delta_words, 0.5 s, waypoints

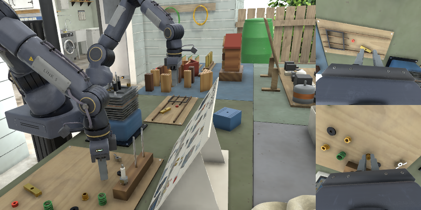R -177 430 629, 0 100 0, -22 0 98, 13. L 65 307 1150, 0 100 0, -26 0 -96, 26. Base. Camera 462, -2 34 94, 100 5 0

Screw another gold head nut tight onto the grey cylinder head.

R left 15 up 67 away 67 ccw 31 close 12 L right 0 B500500500
